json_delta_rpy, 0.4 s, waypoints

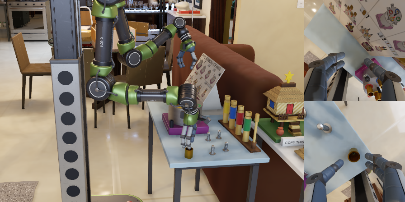R 397 -240 830, -3 -4 -100, -50 -86 5, 51, tips 0 -35 145, 12 33 147, -12 34 147. L 490 359 1010, 0 1 -100, 70 -72 -1, 45, tips 0 32 146, 12 -30 147, -12 -31 147. Base. Camera 103 -1559 1501, 9 94 -34, 100 -9 1

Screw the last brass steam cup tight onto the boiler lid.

{"right": {"position": {"x": 0.6, "y": 1.1, "z": -34.6}, "rotation": {"roll": 0.0, "pitch": -0.1, "yaw": 0.0}, "grip": 0.28, "thumb": {"thumb_x": 0.0, "thumb_y": 7.7, "thumb_z": 0.0}, "index": {"index_x": 0.0, "index_y": -8.4, "index_z": 0.0}, "middle": {"middle_x": 0.0, "middle_y": -8.8, "middle_z": 0.0}}, "left": {"position": {"x": 0.0, "y": 0.0, "z": -0.1}, "thumb": {"thumb_x": 0.0, "thumb_y": -0.1, "thumb_z": 0.0}, "index": {"index_x": 0.0, "index_y": 0.5, "index_z": 0.0}, "middle": {"middle_x": 0.0, "middle_y": -0.8, "middle_z": -0.1}}, "base": {"forward": 0.0, "left": 0.1, "turn_left": 0.0}}
